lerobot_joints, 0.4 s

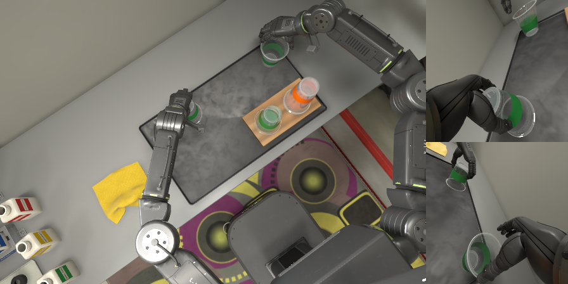R joints 95 48 -98 61 113 -55 -32, 660 -313 144, 0 0 -100, 78 63 0, 81, tips 13 -11 103, 18 89 104, 3 90 105, -11 90 103, -23 88 86. L joints 87 19 -96 63 88 -45 3, 666 30 81, 0 0 -100, -75 66 0, 57, tips 13 -5 104, 17 -74 105, 3 -75 105, -10 -69 102, -23 -70 92. Torso joints 685. Base. Camera 388 95 1025, 14 -7 -99, -57 -82 -2
{"right_j1.pos": 94.6, "right_j2.pos": 47.8, "right_j3.pos": -97.8, "right_j4.pos": 60.8, "right_j5.pos": 113.5, "right_j6.pos": -54.8, "right_j7.pos": -32.4, "right_grip.pos": 100, "right_thumb_x.pos": 12.6, "right_thumb_y.pos": -10.6, "right_thumb_z.pos": 103.2, "right_index_x.pos": 17.9, "right_index_y.pos": 89.4, "right_index_z.pos": 104.1, "right_middle_x.pos": 3.1, "right_middle_y.pos": 89.7, "right_middle_z.pos": 105.5, "right_ring_x.pos": -11.0, "right_ring_y.pos": 90.1, "right_ring_z.pos": 102.6, "right_little_x.pos": -23.4, "right_little_y.pos": 88.2, "right_little_z.pos": 85.5, "left_j1.pos": 86.7, "left_j2.pos": 19.1, "left_j3.pos": -95.7, "left_j4.pos": 62.6, "left_j5.pos": 88.2, "left_j6.pos": -45.5, "left_j7.pos": 3.1, "left_grip.pos": 71, "left_thumb_x.pos": 12.6, "left_thumb_y.pos": -4.9, "left_thumb_z.pos": 104.1, "left_index_x.pos": 17.5, "left_index_y.pos": -74.2, "left_index_z.pos": 105.0, "left_middle_x.pos": 3.3, "left_middle_y.pos": -74.7, "left_middle_z.pos": 105.1, "left_ring_x.pos": -10.1, "left_ring_y.pos": -69.5, "left_ring_z.pos": 101.8, "left_little_x.pos": -22.8, "left_little_y.pos": -70.4, "left_little_z.pos": 91.7, "t1.pos": 685.0, "forward.pos": 0.0, "left.pos": 0.0, "turn_left.pos": 0.0}

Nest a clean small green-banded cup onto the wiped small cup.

{"right_j1.pos": 94.6, "right_j2.pos": 47.8, "right_j3.pos": -97.8, "right_j4.pos": 60.9, "right_j5.pos": 113.5, "right_j6.pos": -54.8, "right_j7.pos": -32.4, "right_grip.pos": 100, "right_thumb_x.pos": 12.7, "right_thumb_y.pos": -10.3, "right_thumb_z.pos": 103.3, "right_index_x.pos": 17.8, "right_index_y.pos": 89.5, "right_index_z.pos": 104.3, "right_middle_x.pos": 3.2, "right_middle_y.pos": 89.2, "right_middle_z.pos": 105.4, "right_ring_x.pos": -11.0, "right_ring_y.pos": 90.1, "right_ring_z.pos": 102.6, "right_little_x.pos": -23.3, "right_little_y.pos": 88.4, "right_little_z.pos": 85.7, "left_j1.pos": 93.4, "left_j2.pos": 19.8, "left_j3.pos": -91.7, "left_j4.pos": 64.4, "left_j5.pos": 90.6, "left_j6.pos": -53.9, "left_j7.pos": 3.8, "left_grip.pos": 52, "left_thumb_x.pos": 12.5, "left_thumb_y.pos": -12.1, "left_thumb_z.pos": 104.1, "left_index_x.pos": 17.4, "left_index_y.pos": -70.6, "left_index_z.pos": 105.1, "left_middle_x.pos": 3.3, "left_middle_y.pos": -73.2, "left_middle_z.pos": 105.0, "left_ring_x.pos": -10.0, "left_ring_y.pos": -68.3, "left_ring_z.pos": 101.7, "left_little_x.pos": -22.7, "left_little_y.pos": -70.3, "left_little_z.pos": 91.7, "t1.pos": 685.0, "forward.pos": 0.1, "left.pos": 0.0, "turn_left.pos": 0.0}
